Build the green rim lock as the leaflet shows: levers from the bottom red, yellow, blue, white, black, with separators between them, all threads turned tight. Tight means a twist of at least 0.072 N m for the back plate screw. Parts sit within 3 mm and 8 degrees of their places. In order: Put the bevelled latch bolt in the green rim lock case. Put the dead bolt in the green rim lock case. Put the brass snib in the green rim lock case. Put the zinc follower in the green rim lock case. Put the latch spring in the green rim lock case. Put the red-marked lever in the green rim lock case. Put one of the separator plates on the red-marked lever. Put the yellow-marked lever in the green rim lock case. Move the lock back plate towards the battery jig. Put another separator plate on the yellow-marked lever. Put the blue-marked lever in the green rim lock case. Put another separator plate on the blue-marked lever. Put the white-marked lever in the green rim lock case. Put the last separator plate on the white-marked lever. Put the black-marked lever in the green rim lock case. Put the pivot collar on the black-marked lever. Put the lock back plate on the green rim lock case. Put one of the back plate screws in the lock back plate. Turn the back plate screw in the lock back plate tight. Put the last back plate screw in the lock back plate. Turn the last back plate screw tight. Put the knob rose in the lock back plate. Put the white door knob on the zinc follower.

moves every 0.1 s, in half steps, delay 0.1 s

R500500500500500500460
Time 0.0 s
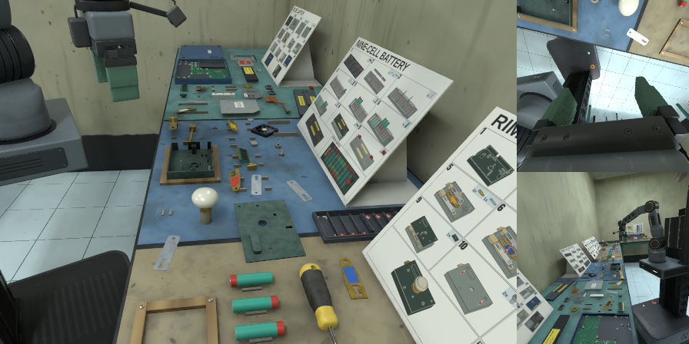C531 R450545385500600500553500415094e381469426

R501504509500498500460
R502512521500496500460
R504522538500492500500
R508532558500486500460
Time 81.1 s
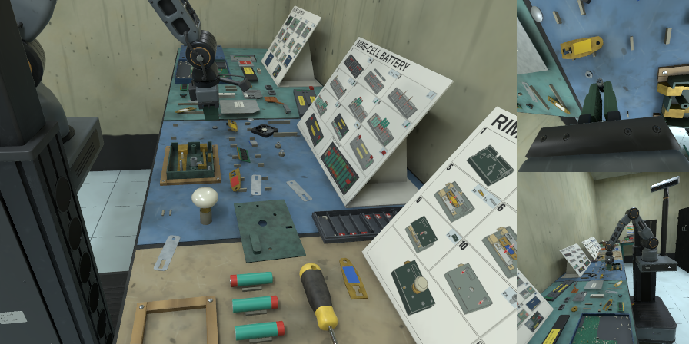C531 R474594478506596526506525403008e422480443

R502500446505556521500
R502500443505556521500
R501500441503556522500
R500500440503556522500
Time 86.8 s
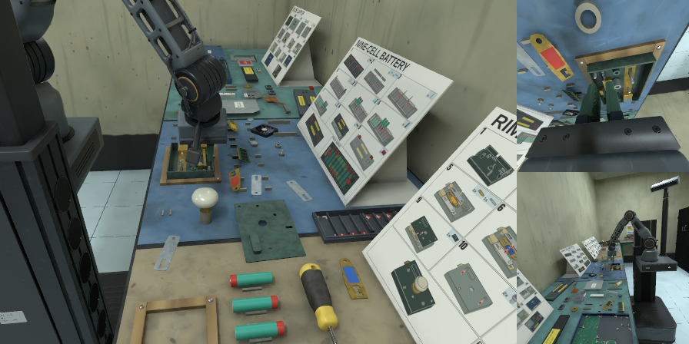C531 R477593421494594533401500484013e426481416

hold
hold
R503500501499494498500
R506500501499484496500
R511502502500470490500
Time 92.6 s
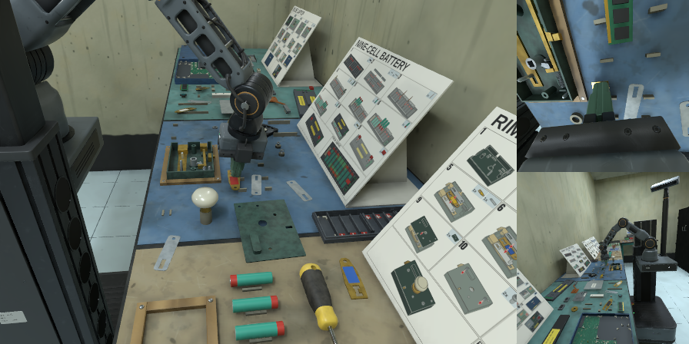C531 R494603422483597518597513520000e442495419

R517504503
R514504503
R508504502
hold
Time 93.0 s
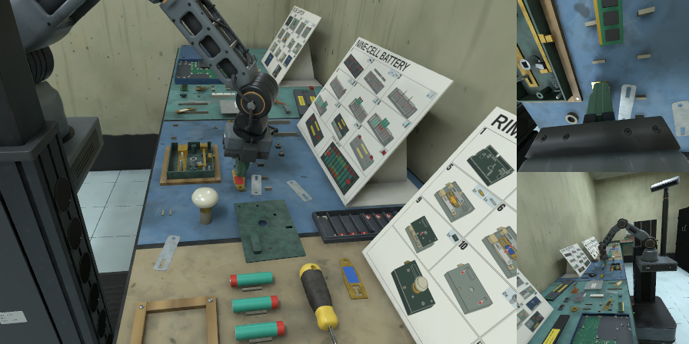C531 R497603423483597518597514520000e444497419

R501496502
R500486500499502498534
R499480498494502495500
R499478496487500487500
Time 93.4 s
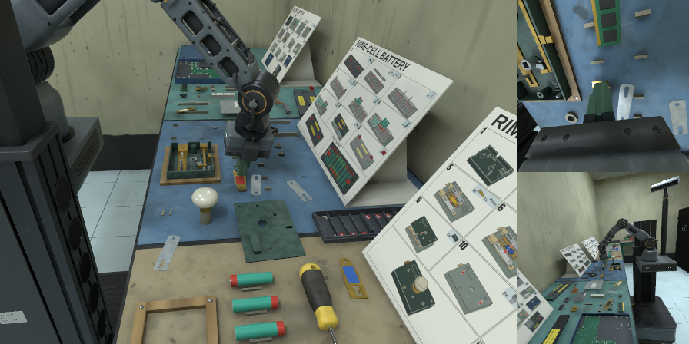C531 R497601423483597518597513519000e443496420

R499482496482500484500
R498484497480502482500
R499486498484502484500
R499488498488500489500
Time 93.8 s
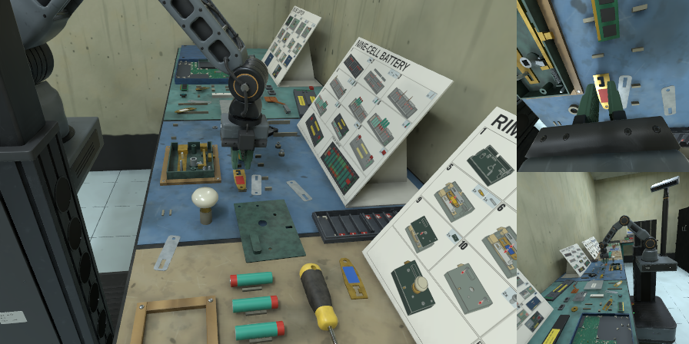C531 R497597422495600506598504517022e438490422

R501494497494500495500
hold
R499500498
hold
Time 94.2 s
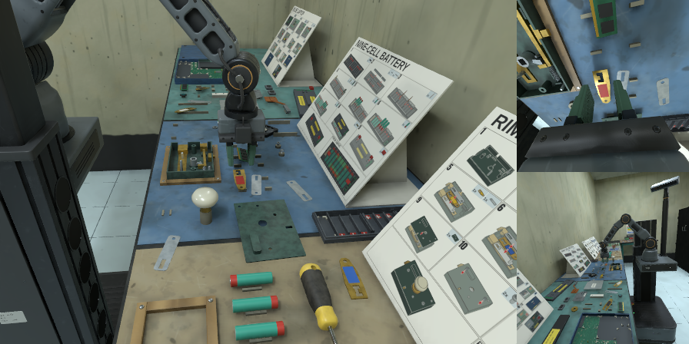C531 R497596422500600500599500517034e435488423

hold
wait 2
R498512501
R498524501
R498528501498498501500
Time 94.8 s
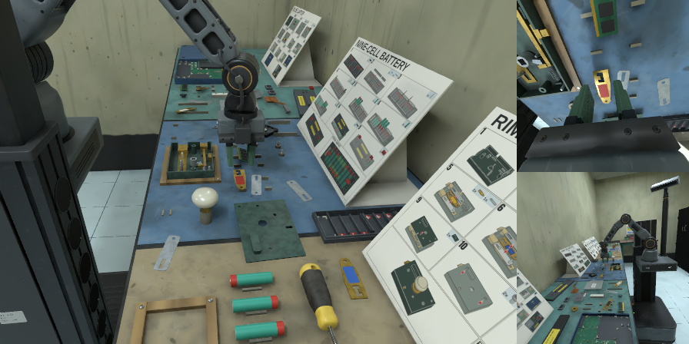C531 R496597422500600500599500517034e436488423

R497528499
R500526500
R500524500
R500522500
